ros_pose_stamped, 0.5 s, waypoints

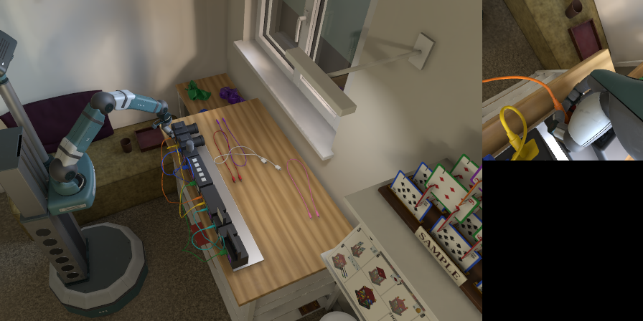R 574 289 827, 40 -45 -80, -22 80 -56, 0, tips 22 38 106, 18 56 108, 7 45 63. Base. Camera 457 -1234 2351, 21 63 -75, 96 -28 4
pose: {position: {x: 0.5743, y: 0.2885, z: 0.8272}, orientation: {x: -0.168, y: 0.933, z: -0.272, w: 0.167}}
gripper: {position: 0.0000}
thumb: {thumb_x: 0.0221, thumb_y: 0.0382, thumb_z: 0.1057}
index: {index_x: 0.0184, index_y: 0.0565, index_z: 0.1083}
middle: {middle_x: 0.0067, middle_y: 0.0455, middle_z: 0.0627}
base: {forward: 0.0000, left: 0.0000, turn_left: 0.000}

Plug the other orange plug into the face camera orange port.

pose: {position: {x: 0.5717, y: 0.2907, z: 0.8354}, orientation: {x: -0.170, y: 0.932, z: -0.270, w: 0.172}}
gripper: {position: 0.0101}
thumb: {thumb_x: 0.0208, thumb_y: 0.0259, thumb_z: 0.1064}
index: {index_x: 0.0174, index_y: 0.0665, index_z: 0.1084}
middle: {middle_x: 0.0067, middle_y: 0.0445, middle_z: 0.0657}
base: {forward: 0.0001, left: 0.0000, turn_left: -0.001}
